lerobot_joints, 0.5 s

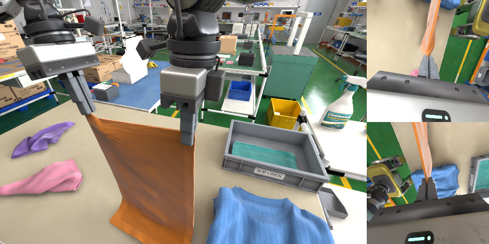R joints 132 -6 -107 80 -40 82 -15, 339 100 356, -9 0 -100, 100 1 -9, 3. L joints 144 74 -120 107 -55 103 -54, 340 321 369, -9 -26 -96, -100 1 9, 2. Torso joints 450. Base. Head 20 34. Camera 123 30 541, 77 28 -57, 34 -94 0
{"right_j1.pos": 131.9, "right_j2.pos": -5.6, "right_j3.pos": -106.5, "right_j4.pos": 80.5, "right_j5.pos": -39.9, "right_j6.pos": 82.0, "right_j7.pos": -15.2, "right_grip.pos": 2, "left_j1.pos": 144.3, "left_j2.pos": 73.9, "left_j3.pos": -120.4, "left_j4.pos": 106.8, "left_j5.pos": -54.5, "left_j6.pos": 103.0, "left_j7.pos": -53.8, "left_grip.pos": 2, "t1.pos": 450.0, "forward.pos": 0.0, "left.pos": 0.0, "turn_left.pos": 0.0, "pan.pos": 20.1, "tilt.pos": 34.4}

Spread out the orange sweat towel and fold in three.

{"right_j1.pos": 127.6, "right_j2.pos": -7.3, "right_j3.pos": -111.7, "right_j4.pos": 76.8, "right_j5.pos": -43.4, "right_j6.pos": 78.5, "right_j7.pos": -19.5, "right_grip.pos": 0, "left_j1.pos": 138.0, "left_j2.pos": 70.6, "left_j3.pos": -123.2, "left_j4.pos": 103.2, "left_j5.pos": -58.8, "left_j6.pos": 94.5, "left_j7.pos": -58.6, "left_grip.pos": 0, "t1.pos": 449.2, "forward.pos": 0.1, "left.pos": 0.0, "turn_left.pos": 0.0, "pan.pos": 20.1, "tilt.pos": 34.5}
